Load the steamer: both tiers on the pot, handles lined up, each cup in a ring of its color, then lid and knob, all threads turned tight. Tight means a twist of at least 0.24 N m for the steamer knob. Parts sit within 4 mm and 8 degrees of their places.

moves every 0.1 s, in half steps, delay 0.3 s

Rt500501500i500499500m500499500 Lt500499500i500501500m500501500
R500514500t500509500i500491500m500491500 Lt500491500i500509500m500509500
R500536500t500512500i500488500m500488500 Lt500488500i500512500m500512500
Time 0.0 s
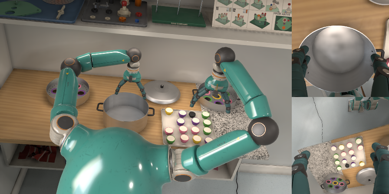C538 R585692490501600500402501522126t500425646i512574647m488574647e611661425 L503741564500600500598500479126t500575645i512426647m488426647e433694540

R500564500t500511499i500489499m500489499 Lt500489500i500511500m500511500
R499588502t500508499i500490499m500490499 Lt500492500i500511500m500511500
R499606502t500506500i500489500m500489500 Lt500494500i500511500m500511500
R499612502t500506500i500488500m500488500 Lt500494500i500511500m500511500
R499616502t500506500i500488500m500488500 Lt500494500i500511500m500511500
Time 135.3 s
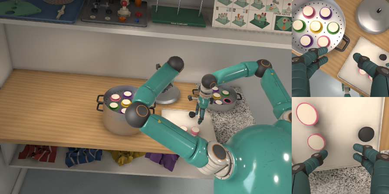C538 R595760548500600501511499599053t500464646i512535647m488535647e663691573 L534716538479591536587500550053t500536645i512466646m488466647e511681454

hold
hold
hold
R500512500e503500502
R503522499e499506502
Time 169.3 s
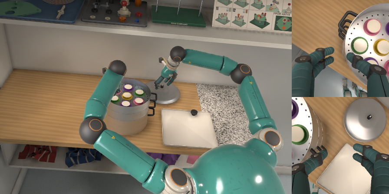C538 R546725567484595527574493567053t500464645i512535647m488535647e625678536 L475720524478591536586501551026t500522646i512479647m488479647e474686434

R597576514487466484500 L507492435e491492441
R595574513486466486500 L505492438
R593574512486466486500 L506494444
R590572512486468488500 L503496452
R583566512488472489500e552520498 L502496461
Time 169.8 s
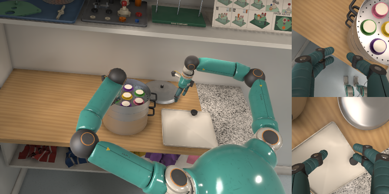C538 R571744570492599513549492587053t500464645i512535647m488535647e645686542 L476717507478590537586500551026t500522646i512479647m488479647e470685418

R565552510489476491500e538514497 L503496471
R544534506492482494500 L502498479
R522518503 L501498488
hold
R500500500 L500500500
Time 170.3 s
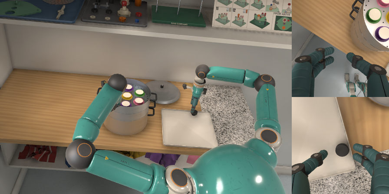C538 R593760572499600501523499597053t500464645i512535647m488535647e660694543 L477716496479591537586500551026t500522646i512479647m488479647e469685407

hold
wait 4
R501500503
hold
R500500500
hold
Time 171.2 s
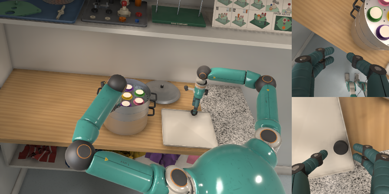C538 R594762572500600500522500598053t500464645i512535647m488535647e661695543 L477716495479591536586500551026t500522646i512479647m488479647e469685406

R498508499
R498522499
R499530497
R498530499
R500522500
hold
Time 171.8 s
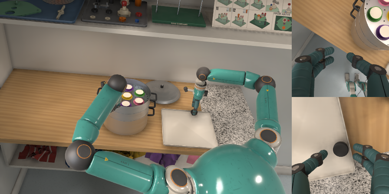C538 R594765572500600500522500598053t500464645i512535647m488535647e661696543 L477716495479591536586500551026t500522646i512479647m488479647e469685406

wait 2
Rt500508500i500491500m500492500
Rt500512500i500488500m500488500
Rt500512500i500488500m500488500
Rt500502499i500497499m500498499
Rt500504499i500495499m500496499
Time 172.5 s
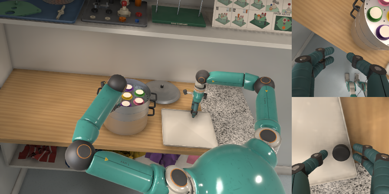C538 R594768572500600500522500598050t500466645i512533647m488533647e661697543 L477716495479591536586500551026t500522646i512479647m488479647e469685406

Rt500505499m500496499
Rt500507499i500494499m500494499
Rt500507499m500494499
Rt500508498i500493498m500493498
R500498500t500509497i500493498m500492498
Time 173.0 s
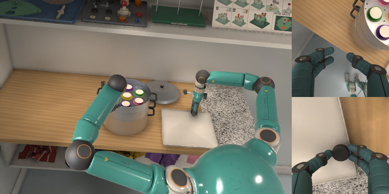C538 R594768572500600500522500598030t500476645i512523646m488524646e661697543 L477716495479591536586500551026t500522646i512479647m488479647e469685406

R498490506500494500500
R496480517500482500500t500509497i500493498
R493468529500468500500
R492454540500456500500
R492444552500446500500
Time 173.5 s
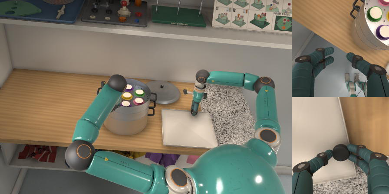C538 R594768573500600500520500598029t500477645i512522646m488523646e661697543 L477716495479591536586500551026t500522646i512479647m488479647e469685406

R489440555498440499500
R489440555498440499500
R490444551500444500500
R491454542500454500500
R493466532500464500500
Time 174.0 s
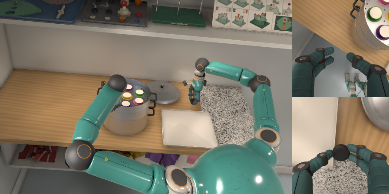C538 R592755584500600500478500598029t500477645i512522646m488523646e654696544 L477716495479591536586500551026t500522646i512479647m488479647e469685406

R497480519500478500500
R499492509
hold
hold
R500500500
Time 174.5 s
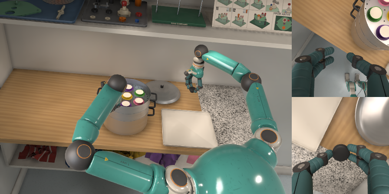C538 R590744594500600499444501583029t500477645i512522646m488523646e644694544 L477716495479591536586500551026t500522646i512479647m488479647e469685406

B507504500
B518510500
R493502503500498500500 B531518500
B542524500
B549528500
B551530500
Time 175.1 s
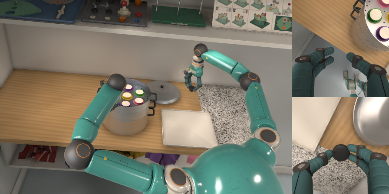C538 R588743596500600500443500582029t500477645i512522646m488523646e640694546 L475715496478590537586500551026t500522646i512479647m488479647e466685407

R503500499 B551530500
B548528500
B540523500
B529517500
B517510500
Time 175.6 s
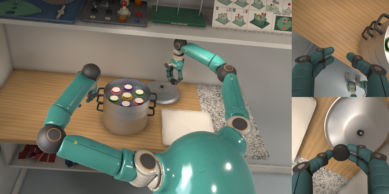C538 R561744611500600500442500582029t500477645i512522646m488523646e615694560 L448716511479591536586500551026t500522646i512479647m488479647e440685422

hold
hold
hold
hold
hold
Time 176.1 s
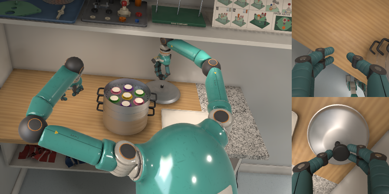C538 R547744619500600500442500582029t500477645i512522646m488523646e600694568 L434716519479591536586500551026t500522646i512479647m488479647e426685430

hold
hold
hold
R505520496
R510538492
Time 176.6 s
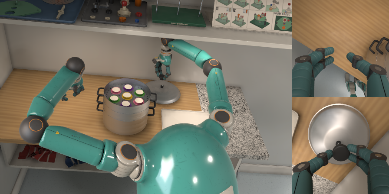C538 R548744618500600500442500582029t500477645i512522646m488523646e601694568 L435716519479591536586500551026t500522646i512479647m488479647e426685429

R510540492
R504532498
R500524500
R500518500
hold
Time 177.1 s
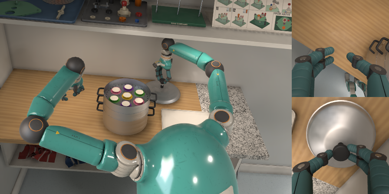C538 R549751617500600500442500582029t500477645i512522646m488523646e604697568 L435716519479591536586500551026t500522646i512479647m488479647e426685429

hold
hold
R500502500500512500500
R500502500500528500500
R500502500500560500500
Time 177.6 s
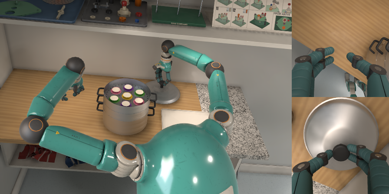C538 R549754617500600500443500582028t500477645i512522646m488523646e605698569 L435716519479591536586500551026t500522646i512479647m488479647e426685429

R500502500500590500500
R500502500501602498500
R500502500501606498500e498490499
R500502500500608500500
R500502500500606500500
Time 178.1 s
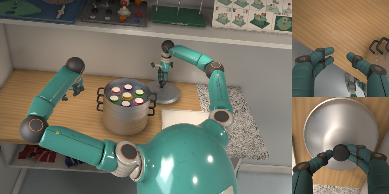C538 R549754617499600500490500600028t500477645i512522646m488523646e605698569 L435716519479591536586500551026t500522646i512479647m488479647e426685429

R500502500501606498500
R500502500501606498500
R501502498502606501500
R501500498502608501500e499490497
R500500500500608500500
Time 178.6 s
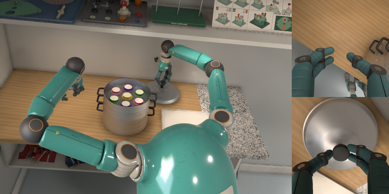C538 R549754617500600500578500563028t500477645i512522646m488523646e604696568 L435716519479591536586500551026t500522646i512479647m488479647e426685429

R499502502501608498500
R499502502503606499500
R500500500502606501500
R500500500502606501500e496490499
R500500500500606500500
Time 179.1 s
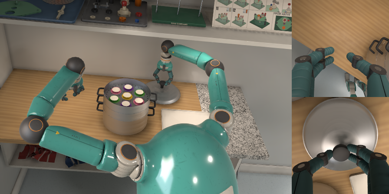C538 R549754617500600500595500469028t500477645i512522646m488523646e604695568 L435716519479591536586500551026t500522646i512479647m488479647e426685429

R497500501501608498500
R499500502501606498500
R500500500503606499500
R500500500502608501500e498486496
R500500500502608501500
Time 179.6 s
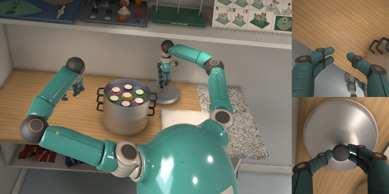C538 R549754617501600500528500404028t500477645i512522646m488523646e603693568 L435716519479591536586500551026t500522646i512479647m488479647e426685429

R500500500503608499500
R500500500501606498500
R502500501500606500500
R502500501502606501500
R502500501503608499500
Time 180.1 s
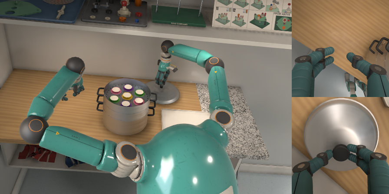C538 R549754617500600500434500425028t500477645i512522646m488523646e603690567 L435716519479591536586500551026t500522646i512479647m488479647e426685429

R500500500501608498500
R498500499500600500500e493486496
R500500500500564500500
R500500500501524498500
R501502498501504498500
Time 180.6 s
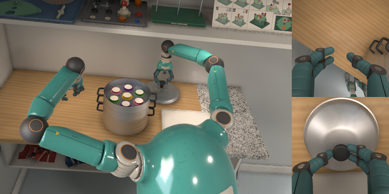C538 R549754617500600499401500512028t500477645i512521646m488523646e602689566 L435716519479591536586500551026t500522646i512479647m488479647e426685429

hold
R500500500
Rt500507498i500496499m500494499
R500500500500504500500t500502500i500499500m500498500
R500498500t500499500i500501500m500501500
R500498500500494500500t500498500i500502500m500502500
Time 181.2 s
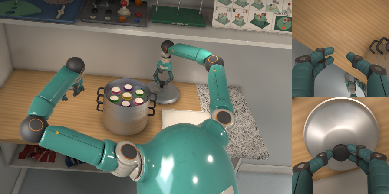C538 R549754617500600500405500531028t500477645i512521646m488523646e602687566 L435716519479591536586500551026t500522646i512479647m488479647e426685429

R500500500500476500500t500497500i500503500m500503500
R500500500497442501500t500496500i500504500m500504500
R500500500497410501500t500495500i500507500m500505500
R500500500500396500500t500496500m500504500
R502500501500394500500t500497500m500503500
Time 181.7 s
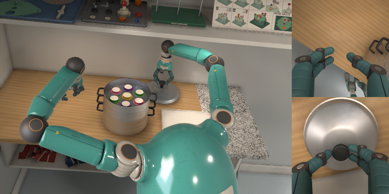C538 R549754617500600500402500519034t500473645i512524646m488526647e602687566 L435716519479591536586500551026t500522646i512479647m488479647e426685429

R500500500498392499500
R500500500498392499500
R500502500499394502500
R500500500499394502500e502500501
R500500500498392499500
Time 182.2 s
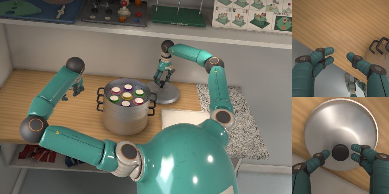C538 R549754617500600500428500431045t500468645i512530646m488530647e603690567 L435716519479591536586500551026t500522646i512479647m488479647e426685429

R498500499498392499500
R500502500499394502500
R502500501499392502500
R500498500500392500500
R500500500500394500500
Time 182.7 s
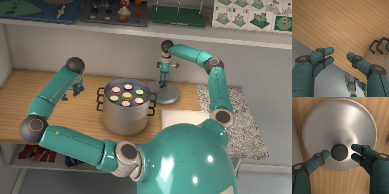C538 R549754617500600500518500402045t500468645i512530646m488531647e603692567 L435716519479591536586500551026t500522646i512479647m488479647e426685429

R500502500497394501500
R500500500498392499500
R498500499500394500500e500500500
R500500500499392502500
R500500500499392502500
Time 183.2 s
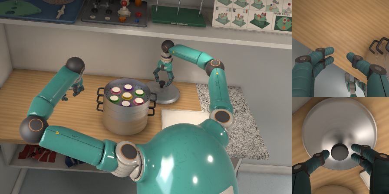C538 R549754617500600500592500461045t500468645i512530646m488531647e604694568 L435716519479591536586500551026t500522646i512479647m488479647e426685429

R500502500498392499500
R500500500500392500500
R500500500499392502500
R503500499497392501500
R500500500498392499500e497500501
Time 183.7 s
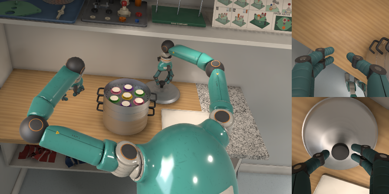C538 R549754617500600500583500556045t500468645i512531646m488531647e605696568 L435716519479591536586500551026t500522646i512479647m488479647e426685429

R498500499500394500500
R498500499499392502500
R502500501497392501500
R500500500500400500500
R500500500500438500500
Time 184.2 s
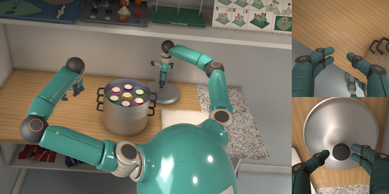C538 R549754617500600500498500600045t500468645i512531646m488531647e605697569 L435716519479591536586500551026t500522646i512479647m488479647e426685429

R500500500500478500500
hold
hold
hold
hold
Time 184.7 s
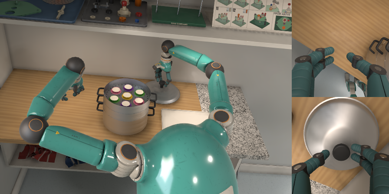C538 R549754617500600500444500583045t500468645i512531646m488531647e605699569 L435716519479591536586500551026t500522646i512479647m488479647e426685429

R500498500500504500500t500508500i500492500m500492500
R499496502500506500500t500512500i500488500m500488500
R499498502500508500500t500512500i500488500m500488500
R500500500500512500500t500508500
R500500500500518500500t500508497i500496498m500495498
R500502500500530500500t500516493i500489496m500488495
R500502500500560500500t500523489i500484493m500482492
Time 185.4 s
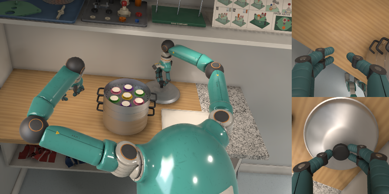C538 R549753617500600500447500585029t500476646i512522647m488523647e605699569 L435716519479591536586500551026t500522646i512479647m488479647e426685429

R500502500500588500500t500522490e498490499
R500502500501602498500t500523490i500482494m500480493
R500502500501604498500
R500502500502606501500
R500502500502606501500
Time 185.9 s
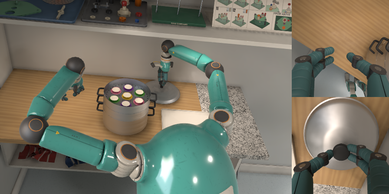C538 R549754617500600500489500599027t500478645i512522646m488522646e605698569 L435716519479591536586500551026t500522646i512479647m488479647e426685429

R500502500501604498500
R500502500501606498500
R500500500500606500500e497488498 Le500502500
R500500500500606500500
R500500500501606498500
